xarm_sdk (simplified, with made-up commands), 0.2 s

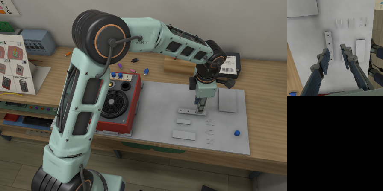R 427 -336 115, 0 0 -100, -99 -16 0, 32. Base. Camera -47 -259 862, 55 17 -82, 17 -98 -9
arm.set_servo_cartesian([427.0, -335.5, 115.0, 179.9, 0.3, -80.9])
arm.set_gripper_position(199)
base.move(0.0, 0.0, 0.0)

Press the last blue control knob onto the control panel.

arm.set_servo_cartesian([409.8, -385.7, 106.2, 180.0, -0.1, -80.9])
base.move(0.1, 0.1, 0.0)
